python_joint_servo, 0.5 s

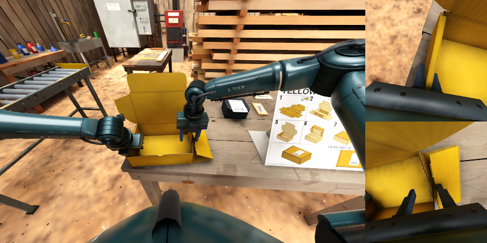R joints 108 24 -115 100 -75 66 -109, 444 -62 65, 0 8 -100, -3 -100 -8, 52. L joints 101 45 -119 122 -118 64 -95, 443 167 18, 38 -1 -93, -3 -100 0, 9. Torso joints 313. Base. Camera 112 -7 449, 75 -6 -66, -9 -100 0
right.servo_j([1.879, 0.418, -2.010, 1.744, -1.303, 1.157, -1.903])
right.gripper.move(0.052)
left.servo_j([1.771, 0.779, -2.079, 2.134, -2.063, 1.112, -1.661])
left.gripper.move(0.009)
torso.move(0.313)
base.move(0.000, 0.000, 0.000)

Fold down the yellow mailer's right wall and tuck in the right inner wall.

right.servo_j([1.949, 0.363, -2.132, 1.902, -1.583, 1.048, -1.618])
right.gripper.move(0.008)
left.servo_j([1.761, 0.778, -2.083, 2.133, -2.086, 1.102, -1.649])
left.gripper.move(0.007)
